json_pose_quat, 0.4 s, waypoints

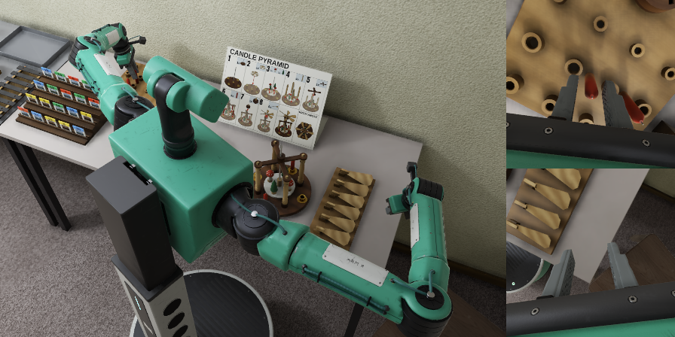R 526 -380 215, 21 35 -91, 85 -52 0, 40. L 420 853 64, 14 -14 -98, -70 -71 0, 29. Base. Camera -390 -718 1473, 44 46 -77, 72 -70 -1
{"right": {"position": [0.526, -0.380, 0.215], "rotation": [0.104, -0.853, -0.477, -0.183], "gripper": 0.040}, "left": {"position": [0.420, 0.853, 0.064], "rotation": [0.040, 0.921, -0.376, 0.094], "gripper": 0.029}, "base": [0.000, 0.000, 0.000]}

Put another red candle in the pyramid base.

{"left": {"position": [0.421, 0.853, 0.064], "rotation": [0.041, 0.920, -0.379, 0.094], "gripper": 0.000}, "base": [0.000, 0.000, -0.001]}
